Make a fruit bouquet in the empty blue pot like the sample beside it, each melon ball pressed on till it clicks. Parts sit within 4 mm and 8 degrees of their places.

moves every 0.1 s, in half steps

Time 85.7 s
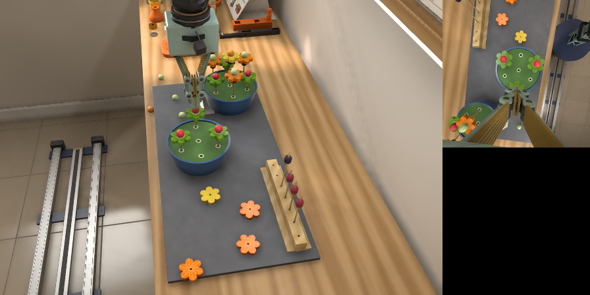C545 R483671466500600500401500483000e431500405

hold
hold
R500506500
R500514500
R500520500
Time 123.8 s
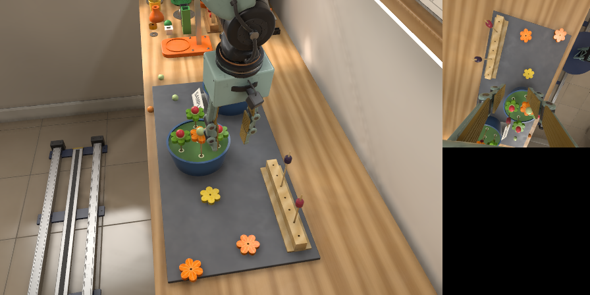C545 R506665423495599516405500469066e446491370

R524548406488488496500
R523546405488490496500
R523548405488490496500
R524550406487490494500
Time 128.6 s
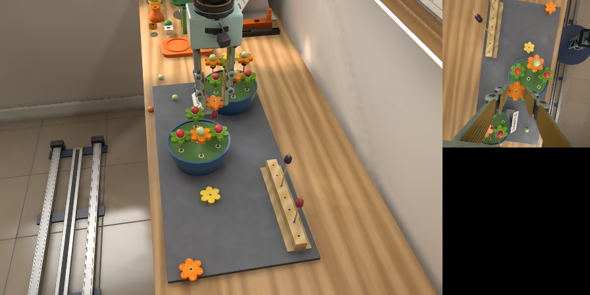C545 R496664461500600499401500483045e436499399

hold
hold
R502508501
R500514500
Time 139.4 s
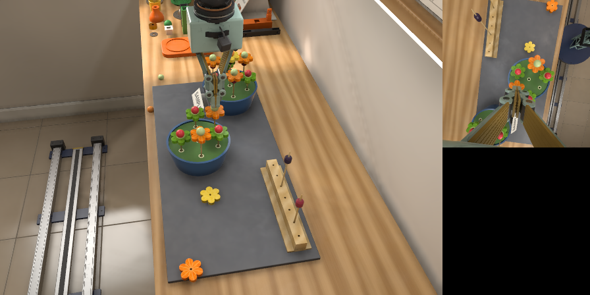C545 R497665460500600500401500483000e437499399

R498524499
R498524499
R497524497
hold
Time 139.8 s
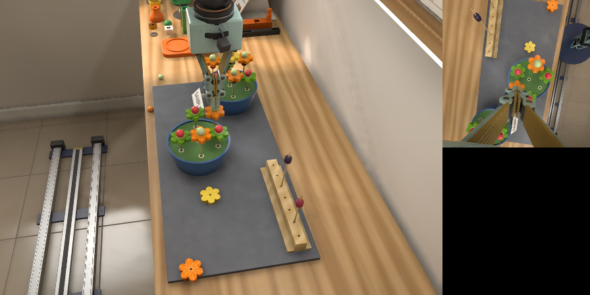C545 R496665460500600500401501483000e437499399

hold
R498514499
R499504502
R498504506
R498504509
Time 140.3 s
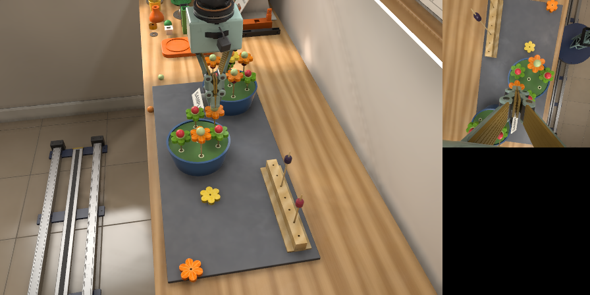C545 R496665460500600500401500483000e437499399

hold
R499504502
hold
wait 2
R501498498
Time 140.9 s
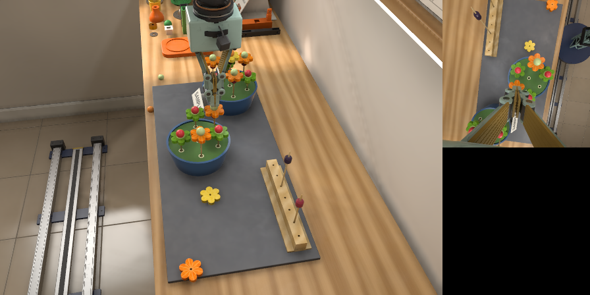C545 R496665461500600500401500483000e436499400

R503482497500502500500
R506464489502504501500
R521454468503510500500
R538458446504518501534
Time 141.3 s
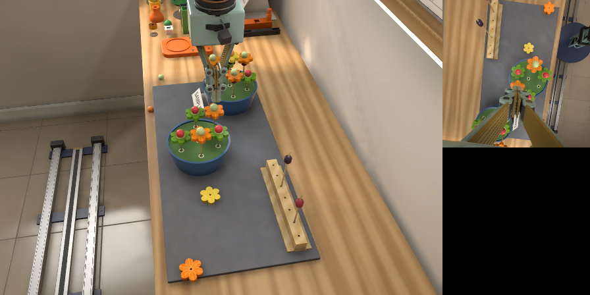C545 R497660460500600501401500485000e435496395

R549478426504526501500
R557496417504530501500
R557506413504530501500
R559508411506530499500
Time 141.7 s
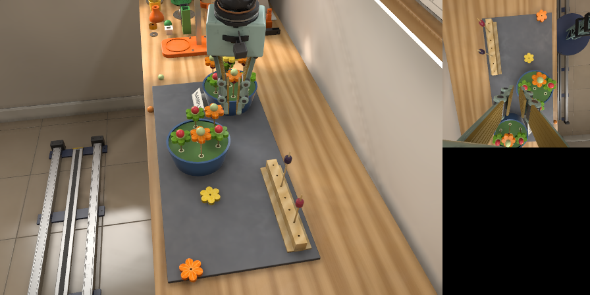C545 R510656441500600505400500507025e440493383

R559508411504530498500
R560506412504530498500
R560506412504530498500
R559506411503530497500
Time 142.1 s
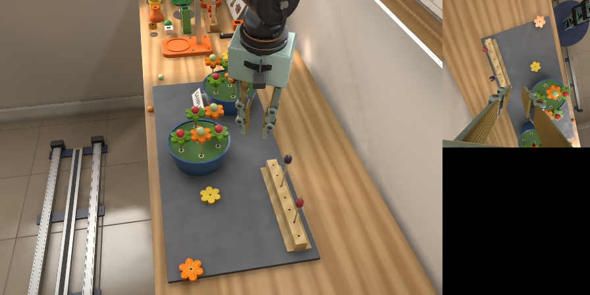C545 R522658422502599510405499530034e447492371

R557506413504530495500
R560506412504530495500
R560506412502530494500
R559510414501530496500
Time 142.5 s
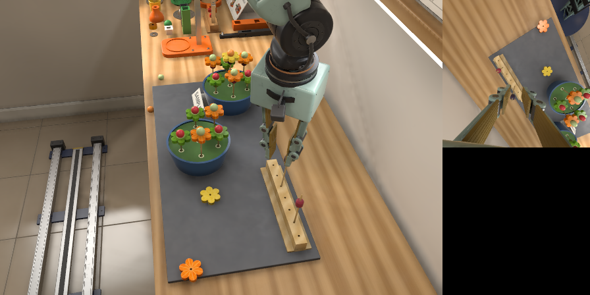C545 R534659406505599513412499548034e453492360

R551522421501528496500
R547534432501524496500
R528544459501514496500
R514544480498506496500
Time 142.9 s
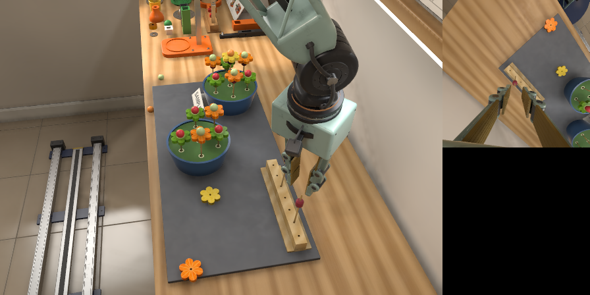C545 R545665389510598515423498564034e460495353

R502528494
hold
hold
hold
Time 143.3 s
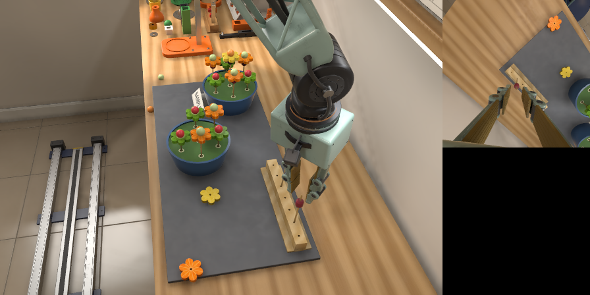C545 R545669388511598513424500565034e462497353

R500530503
R501554506
R502560504
R500542500
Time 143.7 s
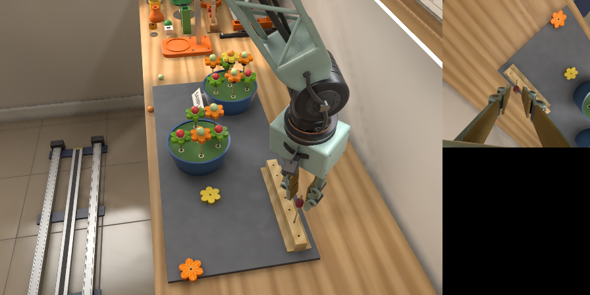C545 R545678389511599513424500565034e467502355

R498522499
hold
hold
R500498500500502500481
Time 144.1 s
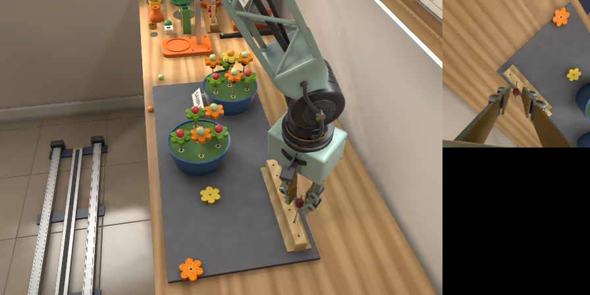C545 R545681389511599513424500565034e468503356

hold
hold
hold
hold
